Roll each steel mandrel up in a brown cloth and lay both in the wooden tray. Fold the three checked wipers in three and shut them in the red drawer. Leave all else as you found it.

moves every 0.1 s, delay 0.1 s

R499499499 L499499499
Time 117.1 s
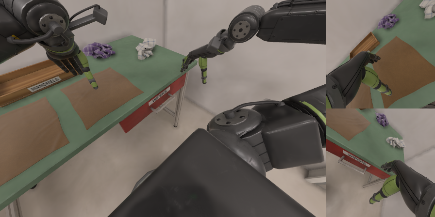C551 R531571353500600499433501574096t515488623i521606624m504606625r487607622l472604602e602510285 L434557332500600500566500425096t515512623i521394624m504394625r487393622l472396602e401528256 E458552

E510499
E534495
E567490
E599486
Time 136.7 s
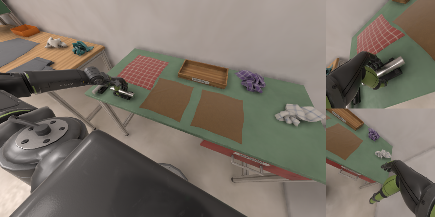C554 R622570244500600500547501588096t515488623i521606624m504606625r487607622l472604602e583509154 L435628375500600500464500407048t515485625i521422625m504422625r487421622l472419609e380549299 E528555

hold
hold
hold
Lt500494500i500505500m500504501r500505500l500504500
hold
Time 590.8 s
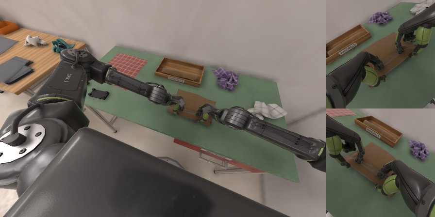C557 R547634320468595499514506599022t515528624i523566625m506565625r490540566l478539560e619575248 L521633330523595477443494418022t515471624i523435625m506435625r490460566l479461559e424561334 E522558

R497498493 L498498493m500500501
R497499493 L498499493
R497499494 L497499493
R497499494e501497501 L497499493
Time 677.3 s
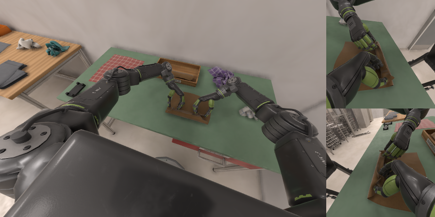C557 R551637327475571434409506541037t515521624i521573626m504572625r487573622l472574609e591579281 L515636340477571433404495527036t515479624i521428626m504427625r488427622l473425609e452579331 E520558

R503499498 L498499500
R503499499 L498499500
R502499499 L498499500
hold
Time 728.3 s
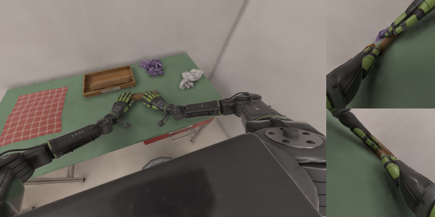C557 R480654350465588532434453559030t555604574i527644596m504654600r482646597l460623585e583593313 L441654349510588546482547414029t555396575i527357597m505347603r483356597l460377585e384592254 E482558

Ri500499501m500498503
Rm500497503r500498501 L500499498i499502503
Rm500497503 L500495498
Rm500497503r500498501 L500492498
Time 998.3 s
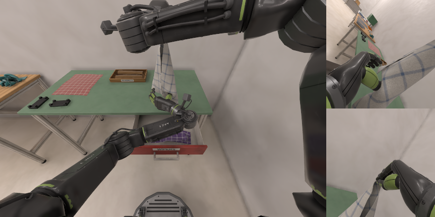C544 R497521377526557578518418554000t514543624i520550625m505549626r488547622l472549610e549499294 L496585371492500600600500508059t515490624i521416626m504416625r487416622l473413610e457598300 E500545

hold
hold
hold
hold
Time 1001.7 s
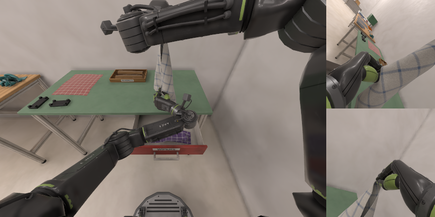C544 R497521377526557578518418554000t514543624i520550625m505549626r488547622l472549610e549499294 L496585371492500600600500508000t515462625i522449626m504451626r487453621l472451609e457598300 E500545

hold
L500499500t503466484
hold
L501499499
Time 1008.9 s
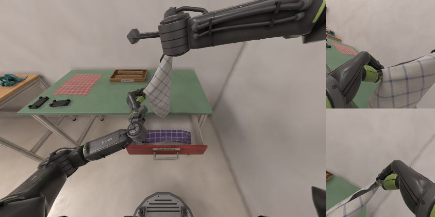C544 R506528373509566575499425566000t514543624i520550625m505549626r488547622l472549610e572499290 L474582365544509589582537456000t515461625i523449626m504451626r487453621l472451609e405604284 E500545

R511507495497492498500 L496496497501507513500
R500498499500501500500 L501499499500500500500
hold
hold
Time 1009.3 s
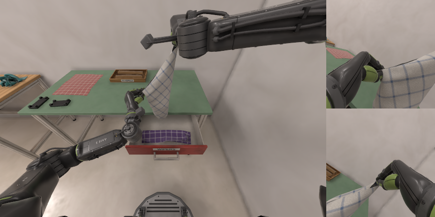C544 R510530372504569573492428569000t514543624i520550625m505549626r488547622l472549610e579501289 L474581365548512587576544453000t515461625i523450626m504451626r487453621l472451609e401602283 E500545

hold
hold
hold
hold
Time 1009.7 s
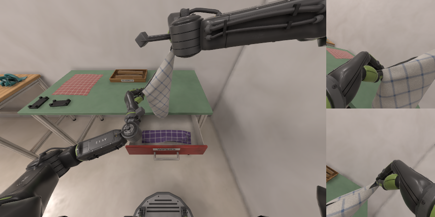C544 R509529373506568573495427568000t514543624i520550625m505549626r488547622l472549610e577500289 L474581365548512587576544453000t515461625i523450626m504451626r487453621l472451609e401602283 E500545

hold
hold
hold
hold
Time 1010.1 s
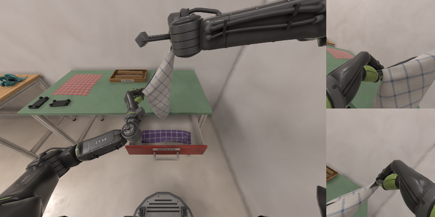C544 R508529373506568573495427568000t514543624i520550625m505549626r488547622l472549610e577500289 L474581365547512587576544453000t515461625i523450626m504451626r487453621l472451609e401602283 E500545

hold
hold
hold
hold
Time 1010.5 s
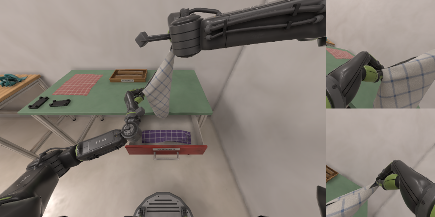C544 R508529373506568573495427568000t514543624i520550625m505549626r488547622l472549610e577500290 L474581365547512587576544453000t515461625i523450626m504451626r487453621l472451609e401602283 E500545

hold
hold
R501497500501502501500 L505499500500499498500
R501496501501505501500 L509499501499498495500
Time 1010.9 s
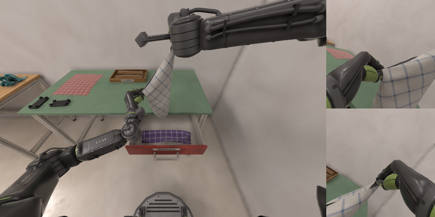C544 R509529373506568573495427568000t514543624i520550625m505549626r488547622l472549610e577500290 L474581365547511587576544453000t515461625i523450626m504451626r487453621l472451609e401602283 E500545

R501496501501507501500 L512500502499498493500
R500495501501508501500 L513500502499498493500
R500494502501509501500 L514500502499497492500
R500494502501510501500e481496502 L515500502498497492500
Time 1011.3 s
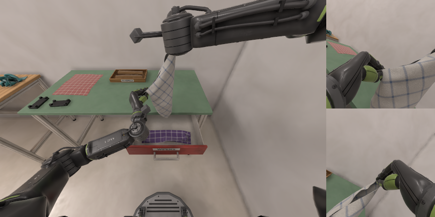C544 R509527374513567573504426567000t514543624i520550625m505549626r488547622l472549610e573499291 L479581366546508589582535455000t515461625i523450626m504451626r487453621l472451609e408605285 E500545

R500493502501510501500e480496501 L516500502498497491500
R500493502502510501500 L517499503499497491500
R501493502502510501500 L517500503499496491500e526504507
R501494502501510501500 L517500502498496491500
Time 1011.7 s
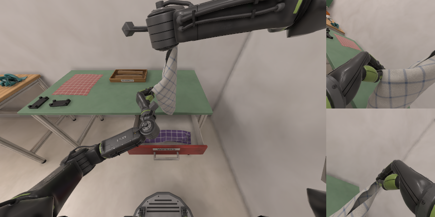C544 R509525375523565572515424564000t514543624i520550625m505549626r488547622l472549610e564498291 L486582368542505591588523458000t515461625i523450626m504451626r487453621l472451609e419609288 E500545

R500493502501510502500 L517499502498497491500
R500494502501510502500 L515500502499497492500
R500494502502509501500 L514500502499497492500
R500495502502509500500 L513499502499498492500
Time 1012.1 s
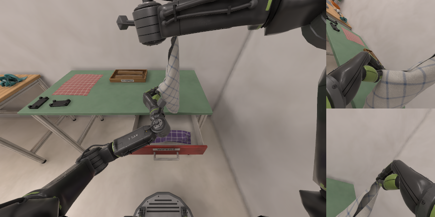C544 R509522377532565569526424560000t514543624i520550625m505549626r488547622l472549610e557498293 L492582369538502593592510462000t515461625i523450626m504451626r487453621l472451609e430611290 E500545

R500495502501508501500 L512499502499498493500
R501495501501506501500 L510500501499498495500
R501496500 L506499500499499497500
R500498499500501500500
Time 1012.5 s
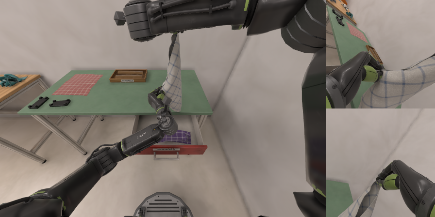C544 R510521378538564567532423555000t514543624i520550625m505549626r488547622l472549610e551499294 L497583370535500594594501465000t515461625i523450626m504451626r487453621l472451609e439612290 E500545

hold
hold
L500499499
hold
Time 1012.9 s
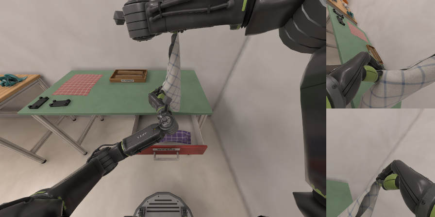C544 R510521378538564566533423555000t514543624i520550625m505549626r488547622l472549610e550500294 L497582370535500594594500465000t515461625i523450626m504451626r487453621l472451609e440612290 E500545

hold
L500499499
hold
hold
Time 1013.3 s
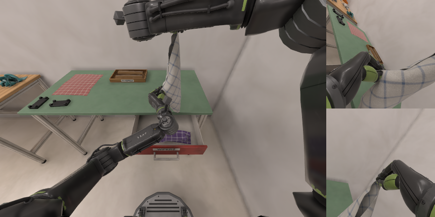C544 R510521378538564566533423555000t514543624i520550625m505549626r488547622l472549610e550500294 L497582370535500594594500465000t515461625i523450626m504451626r487453621l472451609e440612290 E500545

L502501499t503473488i497515494m501505497r500497501l499497501
L504503499t501495497i499496500m500490500r499484503l497486503e502498502
L505504499t501520500i500473502m500469502r499469502l498470501
L505504499t501528501i500469500m500468501r500471500l502472500
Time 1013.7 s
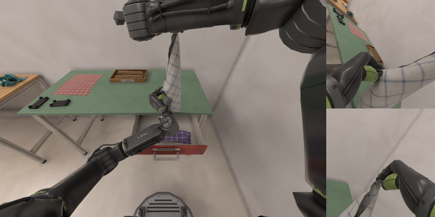C544 R510521378538564566533423555000t514543624i520550625m505549626r488547622l472549610e550500294 L498584370535500594594500465000t514459624i521446626m504445626r486442623l470442612e440612290 E500545

L506504499t500530500i499477499m500478499r502483498l502481498
L505504499t500516499i499488498m500491498r501491498l502490498
L505505499t500506499r500495499l501494498
L504505499
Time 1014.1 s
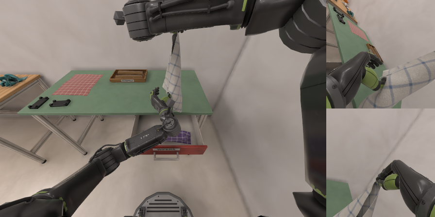C544 R510521378538564566533423555000t514543624i520550625m505549626r488547622l472549610e550500294 L500586370535500594594500465058t515490624i521417626m504416626r488418622l472416610e442612290 E500545

L504505499
L503506498
L502506498
L501506499
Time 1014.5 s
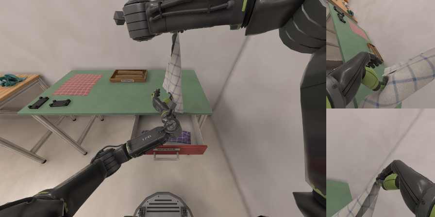C544 R510521378538564566533423555000t514543624i520550625m505549626r488547622l472549610e550500294 L502589370535500594594500465060t515491624i521415626m504415625r487416622l473413609e443613289 E500545

L500507498
L499508497
L498508497
L497508496
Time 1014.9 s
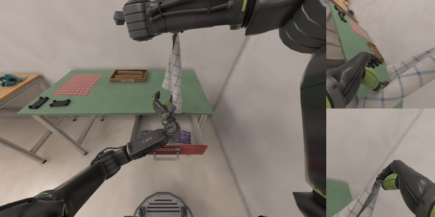C544 R510521378538564566533423555000t514543624i520550625m505549626r488547622l472549610e550500294 L502593370535500594594500465060t515491624i521415626m504415625r487416622l473413609e443614288 E500545

L496509495e495502498
L496509494e494502498
L496508493
L496508492
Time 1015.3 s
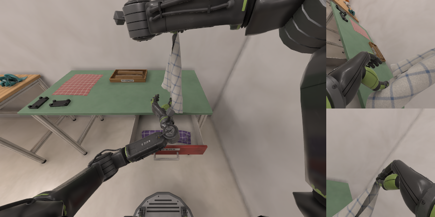C544 R510521378538564566533423555000t514543624i520550625m505549626r488547622l472549610e550500294 L500597368535500594594500465060t515491624i521415626m504415625r487416622l473413609e440615286 E500545

L496506492
L497504492
L498502493
L498501493500499500500
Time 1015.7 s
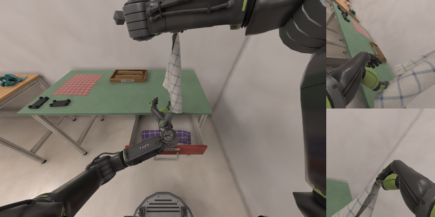C544 R510521378538564566533423555000t514543624i520550625m505549626r488547622l472549610e550500294 L499599365535500594594500465060t515491624i521415626m504415625r487416622l473413609e438617284 E500545

L498501492
L499500491500499500500
L499498491
L500498492501499500500
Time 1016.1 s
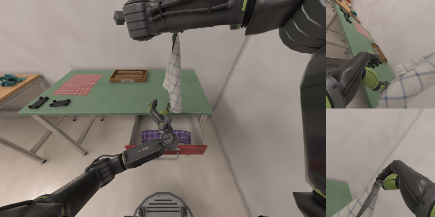C544 R510521378538564566533423555000t514543624i520550625m505549626r488547622l472549610e550500294 L498600362534500594594500466060t515491624i521415626m504415625r487416622l473413609e438618282 E500545

L499499491501498500500
L499499491
L500498491500499500500e499500500
L499498490
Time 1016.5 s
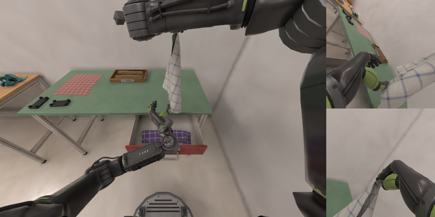C544 R510521378538564566533423555000t514543624i520550625m505549626r488547622l472549610e550500294 L497600359532500595595500468060t515491624i521415626m504415625r487416622l473413609e438619280 E500545

L499498490500499500500
L499499490
L500498490500499500500
L500498490500498500500
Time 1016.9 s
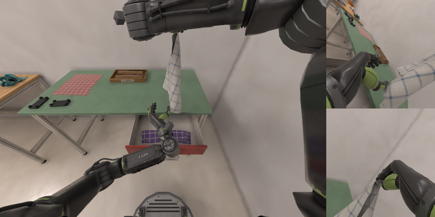C544 R510521378538564566533423555000t514543624i520550625m505549626r488547622l472549610e550500294 L497600355531500595595500469060t515491624i521415626m504415625r487416622l473413609e437620279 E500545

L500498490
L499498490
L499497491500499500500
L499497491
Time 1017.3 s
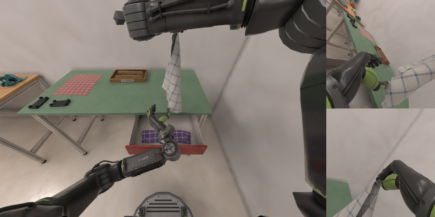C544 R510521378538564566533423555000t514543624i520550625m505549626r488547622l472549610e550500294 L496599351530500596596500470060t515491624i521415626m504415625r487416622l473413609e438621278 E500545

L500497491501499500500
L500497491
L500497491500499500500e504506491
L499497491e505507489
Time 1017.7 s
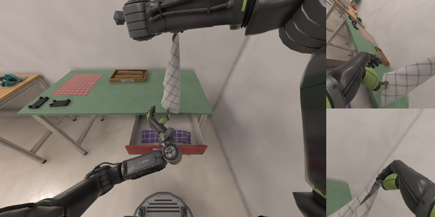C544 R510521378538564566533423555000t514543624i520550625m505549626r488547622l472549610e550500294 L496598347528500596596500472060t515491624i521415626m504415625r487416622l473413609e438622276 E500545

L499497491500499500500e503504492
L500497492
hold
hold
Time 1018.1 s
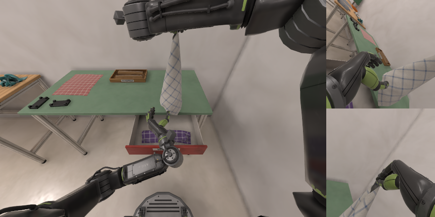C544 R510521378538564566533423555000t514543624i520550625m505549626r488547622l472549610e550500294 L496598344527500596596500473060t515491624i521415626m504415625r487416622l473413609e440624273 E500545

L500499499
hold
hold
hold
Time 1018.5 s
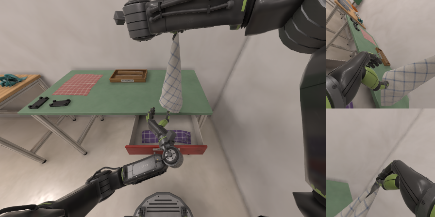C544 R510521378538564566533423555000t514543624i520550625m505549626r488547622l472549610e550500294 L496598344527500596596500473060t515491624i521415626m504415625r487416622l473413609e440624273 E500545

hold
hold
hold
hold
